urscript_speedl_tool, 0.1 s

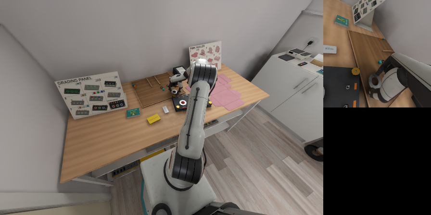R 122 702 767, -1 100 -1, -92 -1 38, 32, tips 21 30 177, 21 103 178, 9 62 94, -14 59 85, -31 58 76. Base. Camera 732, 0 78 63, 100 0 0

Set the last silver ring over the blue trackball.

speedl(in_tool([0.006, -0.028, -0.106, 0.01, 0.01, 0.09]), a=5)
rq_move(224)
set_thumb([0.000, 0.000, 0.000])
set_index([0.000, 0.000, 0.000])
set_middle([0.000, 0.000, 0.000])
set_ring([0.000, 0.000, 0.000])
set_little([0.000, 0.000, 0.000])
set_base([0.000, 0.000, 0.00])
